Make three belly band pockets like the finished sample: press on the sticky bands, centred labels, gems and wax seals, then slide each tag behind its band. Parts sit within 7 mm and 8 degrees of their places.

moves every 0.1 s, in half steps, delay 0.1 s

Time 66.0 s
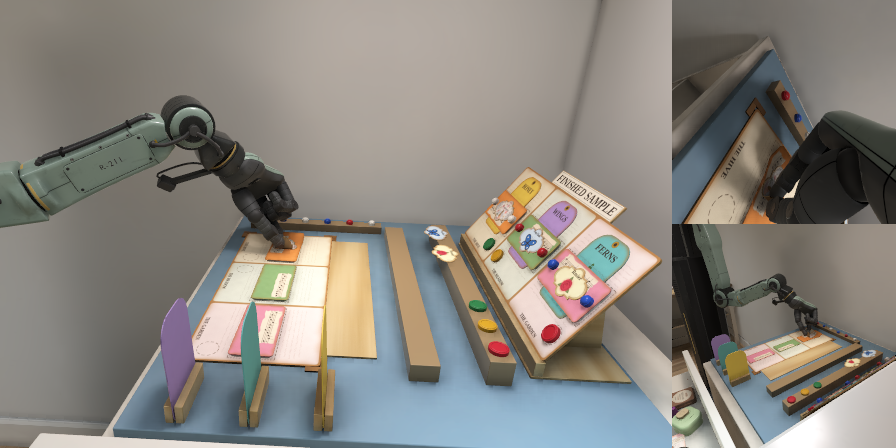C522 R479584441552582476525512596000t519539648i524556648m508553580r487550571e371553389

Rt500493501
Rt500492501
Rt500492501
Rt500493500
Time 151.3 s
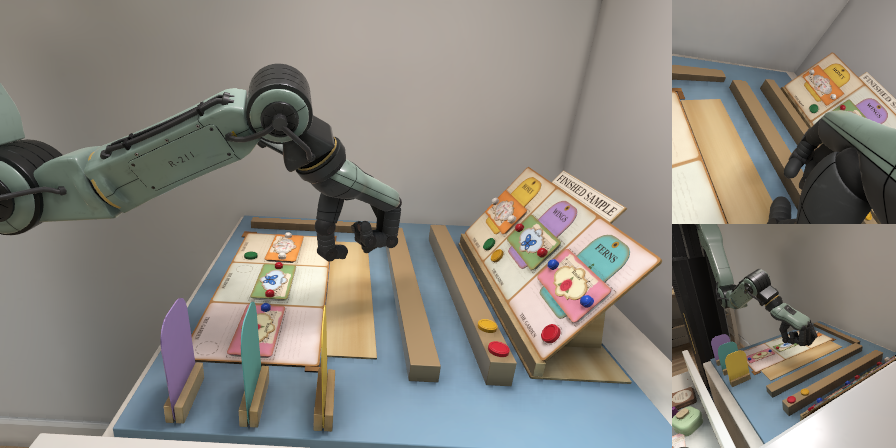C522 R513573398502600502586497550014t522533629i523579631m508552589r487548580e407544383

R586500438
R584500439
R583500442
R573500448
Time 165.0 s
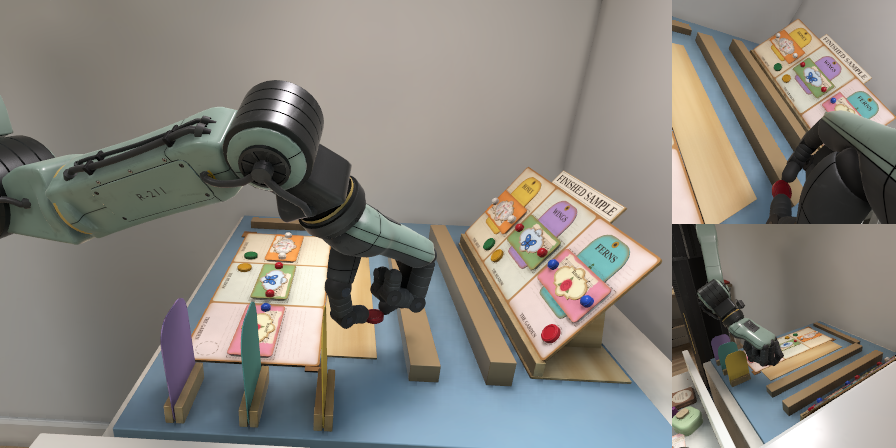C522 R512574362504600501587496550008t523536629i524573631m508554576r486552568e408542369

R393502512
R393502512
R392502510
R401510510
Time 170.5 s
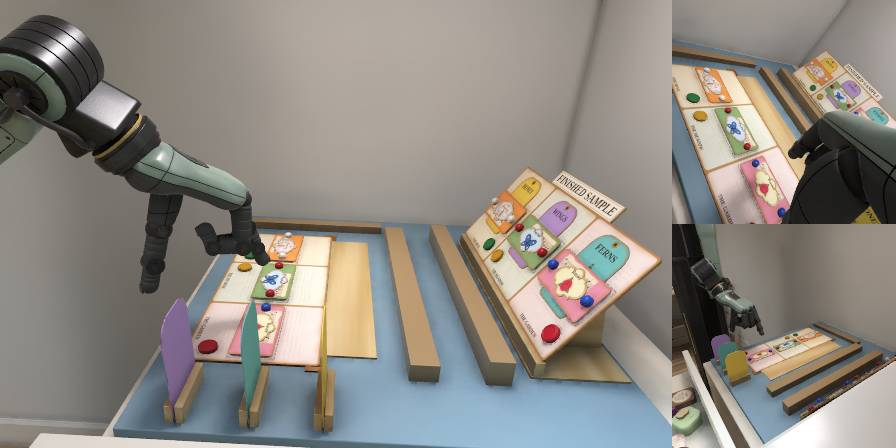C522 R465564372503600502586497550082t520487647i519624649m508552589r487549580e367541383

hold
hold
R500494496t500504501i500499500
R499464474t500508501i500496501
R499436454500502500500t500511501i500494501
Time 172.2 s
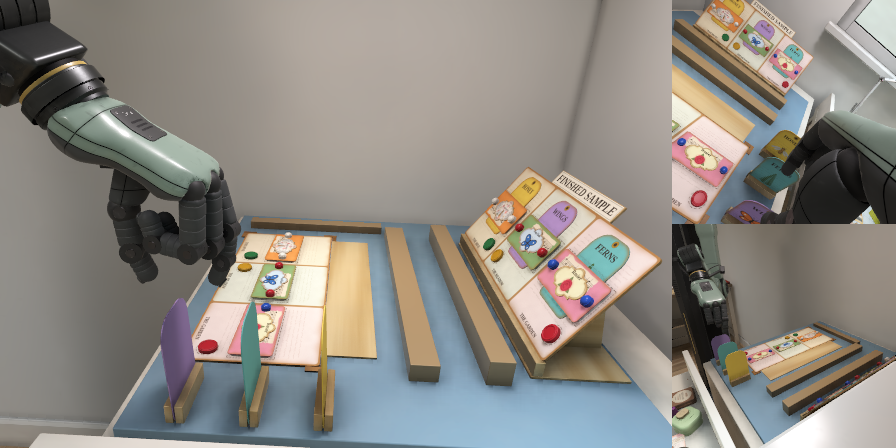C522 R464552347500600500600500496027t520526649i520592650m508552589r487549580e371541380

Rt500508500i501489500
R501500502t500503500i500494500
Rt500499500i500497500
Rt500503499i500495499m500500499r500500499
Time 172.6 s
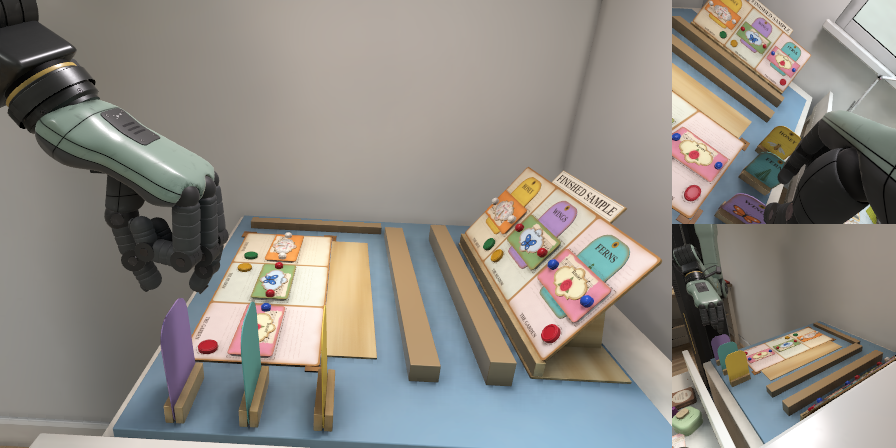C522 R464553345500600500600500497012t520535649i520580650m508552589r487549580e372541380

Rt500501500i500497500m500500501r500499500
Rt500502499i500497499m500501500r500499500
Rt500499500i500500501m500500501r500500501
Ri500501500
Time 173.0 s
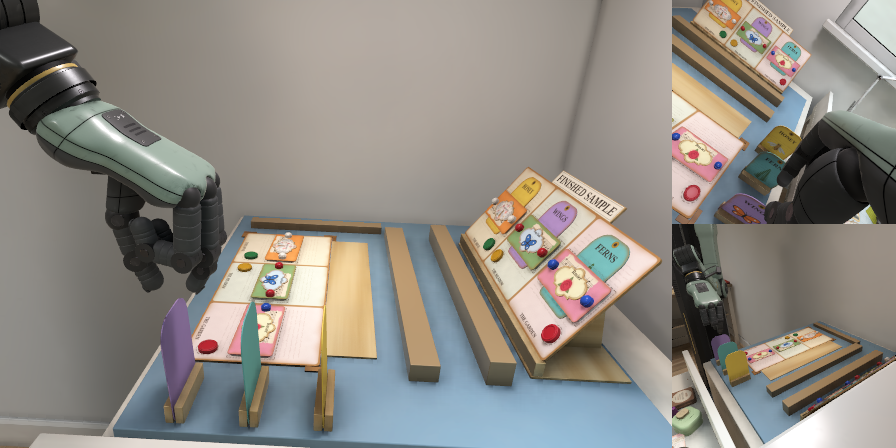C522 R464553345500600500600500497009t520536648i521576650m508553589r487548580e372541380

Rt500500501i500501500
Ri500499500
R498512501
R498528501
R500536500
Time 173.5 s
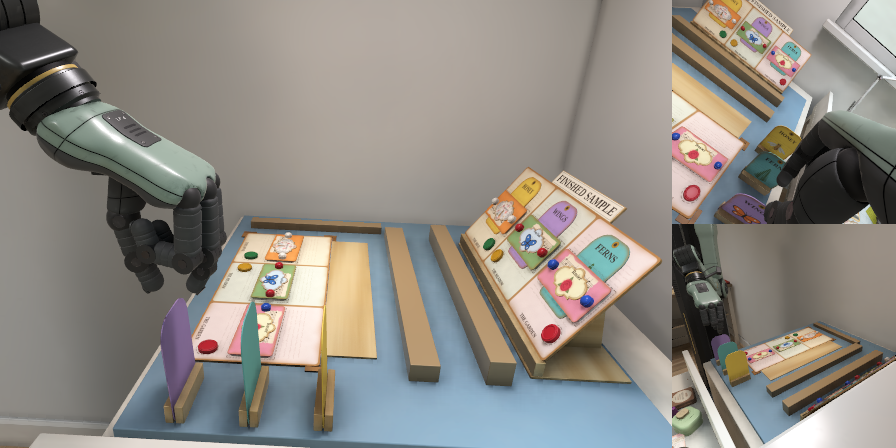C522 R464555345500600500600500497009t520536649i521576651m508552590r487548580e370541381

R500534500
R500526500
R500520500
R500512500
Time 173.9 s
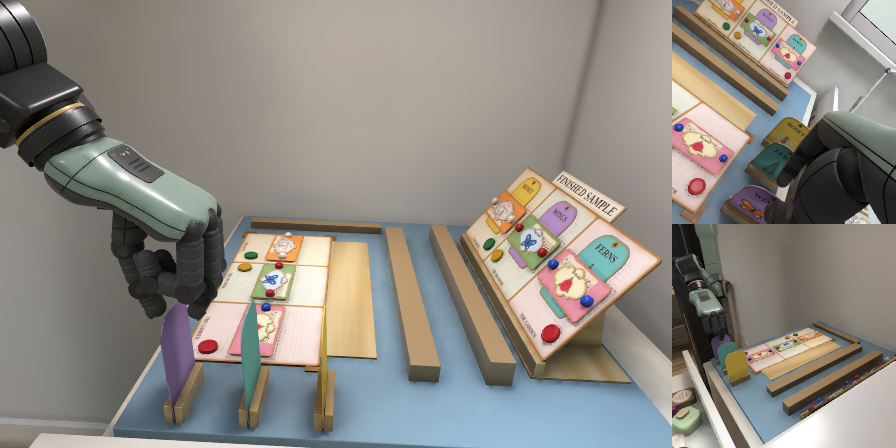C522 R464561345500600500600500497009t520536649i521576651m508552590r487548580e368541382

hold
hold
R500500500t499502500i500498500
Rt500505500i501494500
Rt500506500i501493500
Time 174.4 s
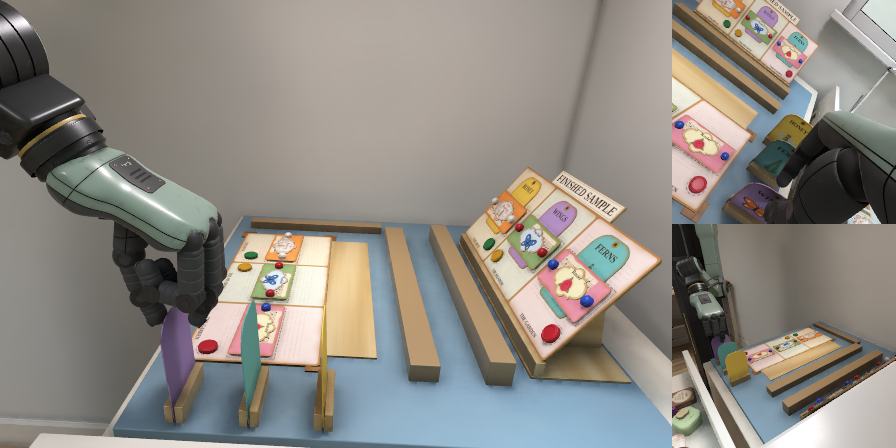C522 R464562345500600500600500497007t519537649i521575651m508552590r487548580e367541383

Rt500506500i501493500
Rt500506500i501493500
Rt500506500i501493500
Rt500506499
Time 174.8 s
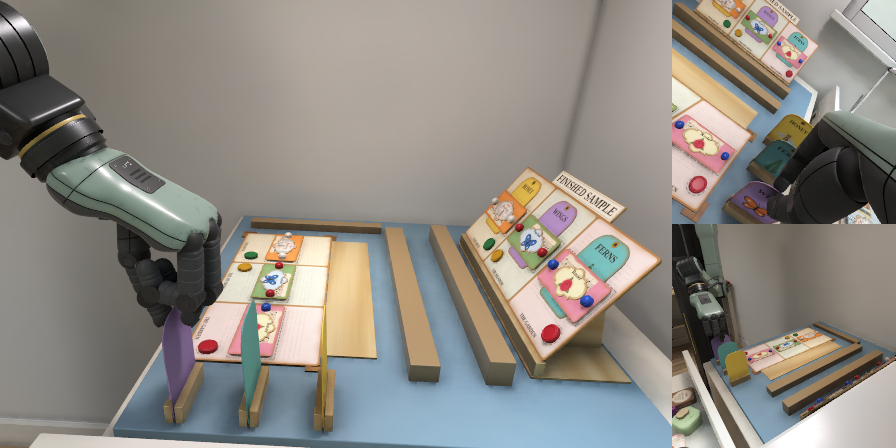C522 R464562345500600500600500497000t520544649i522567651m508552590r487548580e367541383

R500494500t500502499i500496499
R500484500t500505498i500495498m500500497r500500497
R500472500m500500496r500500496
R501460502t500506499
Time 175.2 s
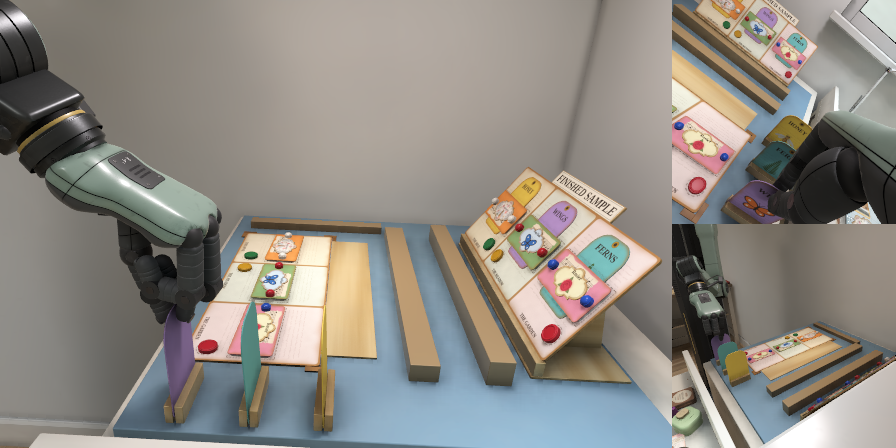C522 R464561345500600500600500497000t520546649i522563651m508552589r487548580e368541382

R507456515t500505499i501495499m500500496r500500497
R520462533
R532476556m500500497r500501498
R543488575
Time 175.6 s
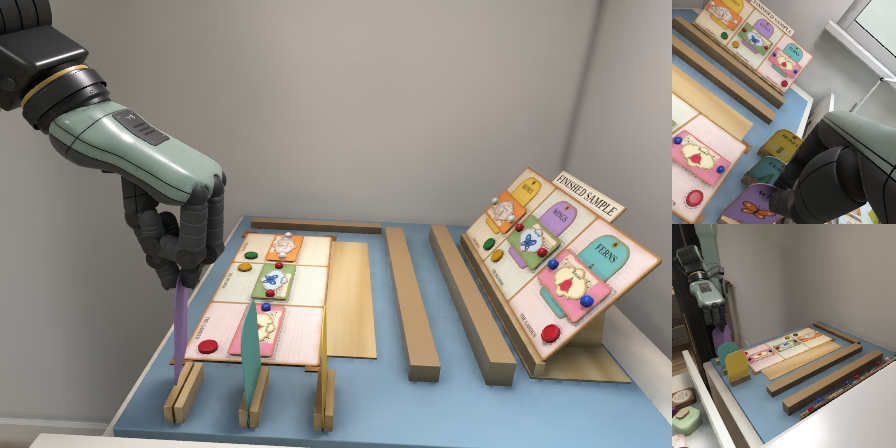C522 R467552350500600500600500496000t519547649i522563651m508552584r487548575e373541380

R552498584501502506500
R558508583500506515500
R564516581499508522500
R566520582499510527500
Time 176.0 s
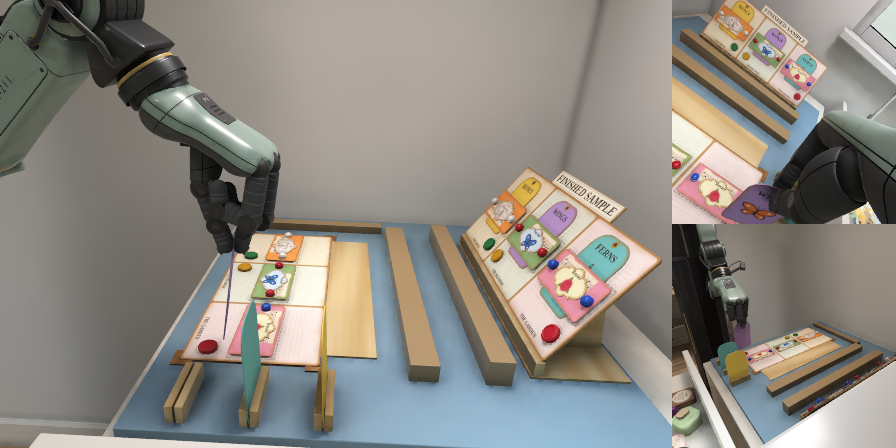C522 R476552366494600499600506494000t519547649i522563651m508552583r487549574e380540381

R568520585499512527500
R566520586498510525500
R563520583498510525500
R561518580498510525500
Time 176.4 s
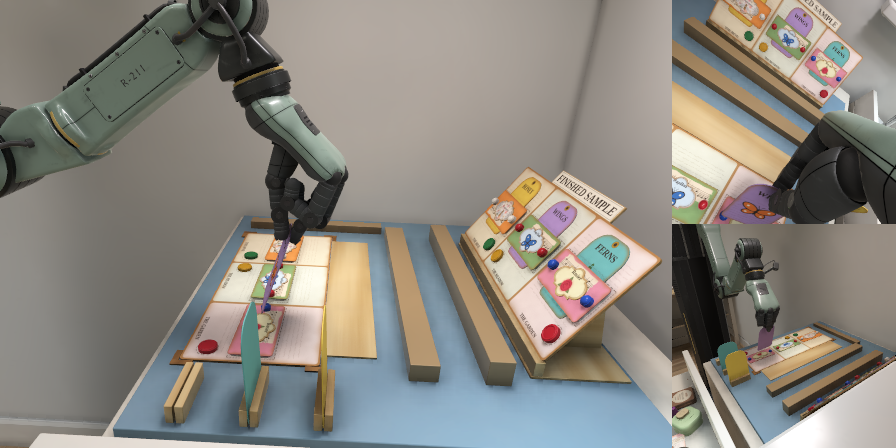C522 R490556385473596499595527486000t519547649i522563651m508552583r487549574e401534385

R559516574499510522500
R553516566499508518500
R547516560499506516500
R540512548500506513500
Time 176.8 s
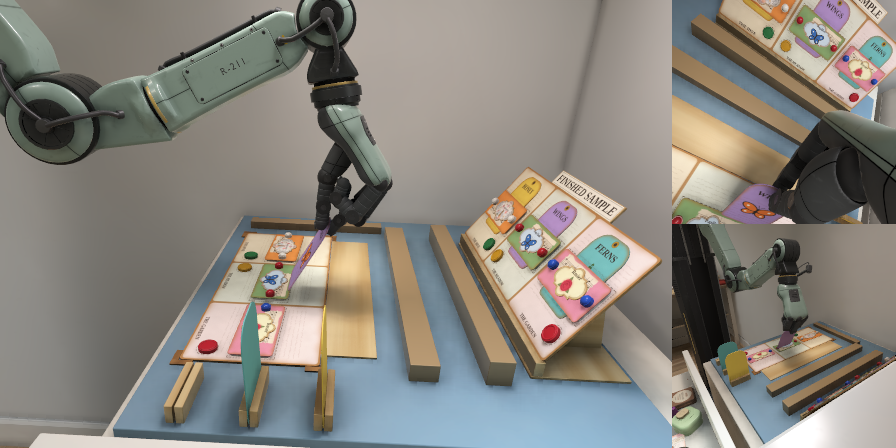C522 R503560403454589500587545478000t519547649i522563651m508552583r487549574e423521395

R520506524501504506500
R504502505
hold
Rt502504499r500500499
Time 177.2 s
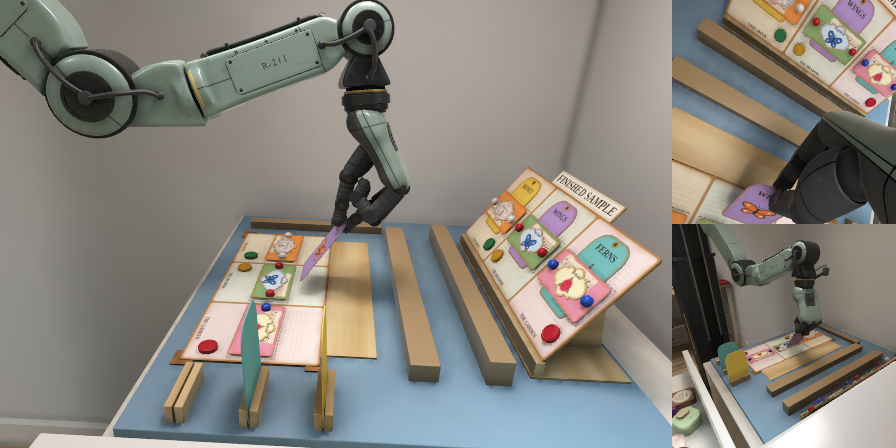C522 R507562408449586501583550476000t519547649i522563651m508552583r487549574e427517396

hold
R500502500
R496514500502498499500
R490526498
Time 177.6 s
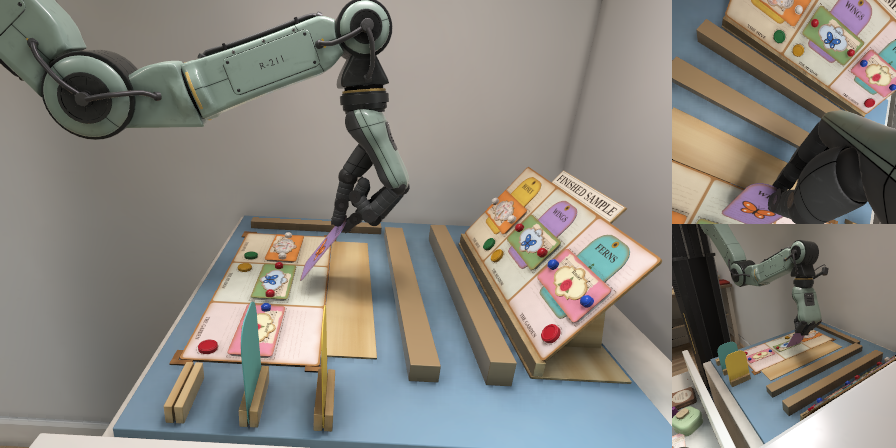C522 R507562408450587501584549476000t520547649i523563651m508552583r487549573e427518396

R490526498503498501500
R497518499
R500510500
hold
